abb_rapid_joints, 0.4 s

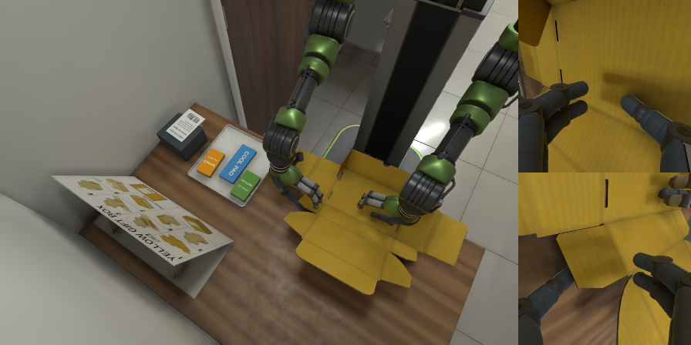R joints -7 17 61 1 -69 -86, 579 -62 51, 9 68 -73, -14 74 66, 61, tips 0 -40 146, 12 38 146, -12 38 146. L joints -5 8 71 -3 -80 -86, 497 101 33, -2 -61 -79, 3 79 -61, 34, tips 0 26 145, 12 -26 146, -12 -26 146. Torso joints 835. Base. Camera 930 103 979, -34 -32 -88, -55 83 -9
T_ROB_R: MoveAbsJ [-7.4,17.0,60.8,1.5,-68.7,-85.6], vmax, fine, tool0;
T_ROB_R: g_MoveTo 61.1;
T_ROB_R: Set_thumb [0.0,-39.9,146.0];
T_ROB_R: Set_index [11.5,38.2,146.4];
T_ROB_R: Set_middle [-11.5,38.2,146.4];
T_ROB_L: MoveAbsJ [-5.4,8.4,71.2,-2.5,-79.8,-86.2], vmax, fine, tool0;
T_ROB_L: g_MoveTo 34.2;
T_ROB_L: Set_thumb [0.0,25.8,145.1];
T_ROB_L: Set_index [11.5,-25.5,146.5];
T_ROB_L: Set_middle [-11.5,-25.5,146.5];
Set_torso [835.5];
Set_base [0.0,0.0,0.0];

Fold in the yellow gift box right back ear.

T_ROB_R: MoveAbsJ [-7.9,11.9,72.7,6.8,-77.5,-85.7], vmax, fine, tool0;
T_ROB_R: g_MoveTo 60.5;
T_ROB_R: Set_thumb [0.0,-39.1,145.0];
T_ROB_R: Set_index [11.5,38.1,146.5];
T_ROB_R: Set_middle [-11.5,38.1,146.5];
T_ROB_L: MoveAbsJ [-5.3,8.7,69.3,-2.1,-78.2,-86.3], vmax, fine, tool0;
T_ROB_L: g_MoveTo 58.6;
T_ROB_L: Set_thumb [0.0,49.1,148.2];
T_ROB_L: Set_index [11.5,-25.9,146.5];
T_ROB_L: Set_middle [-11.5,-25.9,146.5];
Set_torso [834.6];
Set_base [0.1,-0.1,0.0];
